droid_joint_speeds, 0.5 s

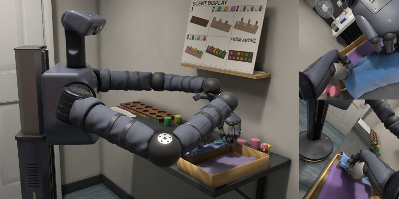R joints 71 37 -61 87 110 -96 -71, 493 -137 883, 0 0 -100, -53 85 0, 0, tips 16 43 122, 22 59 126, 5 58 124, -13 53 122, -27 55 110. L joints 86 14 -82 72 85 -58 -1, 622 -56 883, 0 0 -100, -53 85 0, 1, tips 16 -42 122, 21 -58 126, 4 -59 124, -13 -54 122, -28 -55 109. Torso joints 572. Base. Camera 221 -1248 1342, 8 97 -24, 100 -8 1

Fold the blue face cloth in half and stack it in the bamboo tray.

[-0.04, 0.02, 0.00, -0.14, -0.04, -0.03, -0.17, 1.00, 0.000, 0.000, 0.000, 0.000, 0.000, 0.000, 0.000, 0.000, 0.000, 0.000, 0.000, 0.000, 0.000, 0.000, 0.000, -0.05, -0.17, -0.01, -0.24, -0.02, 0.05, -0.09, 1.00, 0.000, 0.000, 0.000, 0.000, 0.000, 0.000, 0.000, 0.000, 0.000, 0.000, 0.000, 0.000, 0.000, 0.000, 0.000, 0.000, 0.000, 0.000, 0.000]
